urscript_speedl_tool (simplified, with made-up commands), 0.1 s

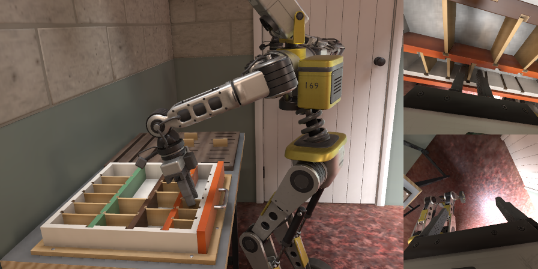R 354 245 1717, 0 100 0, 58 0 82, 110. L -52 412 790, 29 96 -5, 17 0 99, 26. Base. Camera 455, -2 30 95, 100 6 0

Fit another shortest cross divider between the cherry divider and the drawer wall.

right: speedl(in_tool([0.000, 0.000, 0.000, 0.00, 0.00, 0.00]), a=5)
right: rq_move(0)
left: speedl(in_tool([-0.023, 0.109, -0.102, 0.06, 0.07, -0.02]), a=5)
left: rq_move(195)
set_base([0.000, 0.000, 0.00])
